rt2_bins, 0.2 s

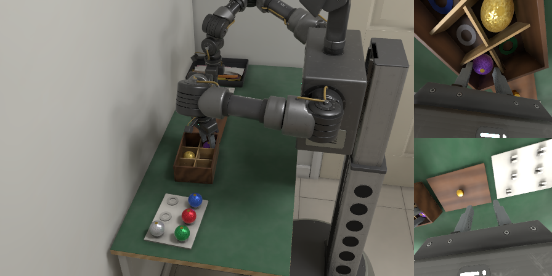R 496 -270 153, 0 0 -100, 2 -100 0, 45. L 469 -21 60, -9 -11 -99, 76 -65 0, 47. Base. Camera 140 1292 1120, 19 -77 -61, -98 -22 -4

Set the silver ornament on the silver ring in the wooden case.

0 128 128 128 128 128 128 151 129 127 131 128 128 128 154 128 128 128
